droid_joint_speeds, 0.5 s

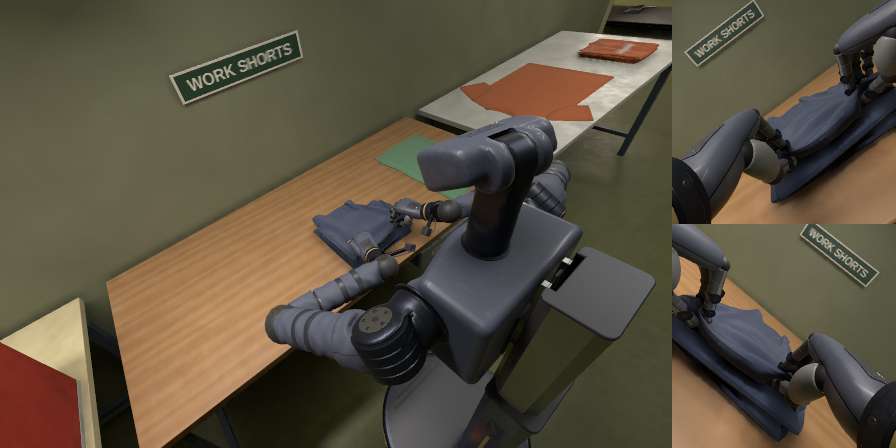R joints 28 70 -62 134 -14 -46 82, 475 -201 195, 48 15 -86, 83 22 51, 2, tips 17 32 123, 22 49 125, 3 48 126, -13 47 121, -28 49 110. L joints 59 22 -97 122 -13 -86 93, 466 -46 195, 48 -19 -85, -84 18 -52, 1, tips 17 -29 123, 21 -45 124, 4 -44 124, -12 -47 122, -28 -83 110. Torso joints 654. Base. Camera -113 380 1013, 63 -36 -69, -62 -77 -16

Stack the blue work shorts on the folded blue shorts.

[0.00, 0.00, -0.01, 0.01, -0.02, -0.01, 0.01, 1.00, -0.003, -0.016, 0.015, 0.003, 0.019, 0.010, -0.002, 0.014, 0.006, -0.001, 0.010, 0.002, -0.001, 0.007, 0.001, -0.01, 0.00, -0.01, 0.01, -0.04, -0.02, 0.00, 1.00, -0.003, 0.015, 0.012, 0.002, -0.017, 0.009, -0.001, -0.015, 0.006, -0.001, -0.012, 0.002, 0.000, 0.000, 0.000, 0.000, 0.000, 0.000, 0.000]
